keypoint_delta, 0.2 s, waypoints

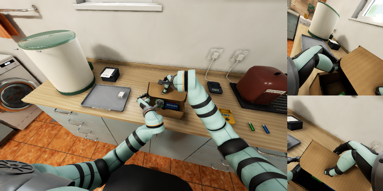R 102 386 414, -31 93 19, 22 -12 97, 56, tips 12 3 104, 18 71 105, 3 71 105. L 10 442 409, 34 25 91, 94 0 -35, 0, tips 13 -31 104, 18 -41 105, 4 -42 105. Base. Head 13 43. Camera 569, -1 74 68, 100 2 0

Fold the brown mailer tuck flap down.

R504508519497493489491511459t499506501i500500500 L500500500500500499500500499t506479492i498518491m499503499 B500500500
